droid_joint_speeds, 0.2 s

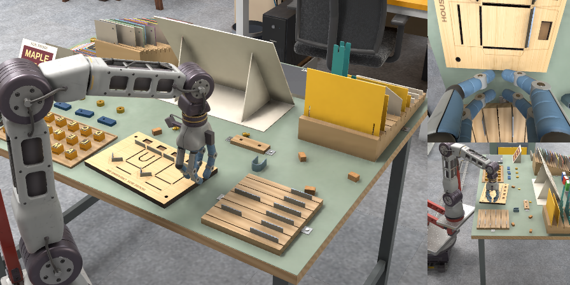R joints 4 -4 110 0 74 -28, 691 -24 895, -1 1 -100, 91 40 -1, 9, tips 18 -13 146, 18 12 146, -18 13 147, -18 -13 147. Torso joints 111. Base. Camera 124 -1143 1758, 41 74 -53, 87 -50 -3

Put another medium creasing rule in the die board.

[0.75, 0.20, -0.21, 0.00, 0.01, -0.85, 0.93, 0.000, 0.000, 0.000, 0.000, 0.000, 0.000, 0.000, 0.000, 0.000, 0.000, 0.000, 0.000, 0.000, 0.000, 0.000, 0.00]
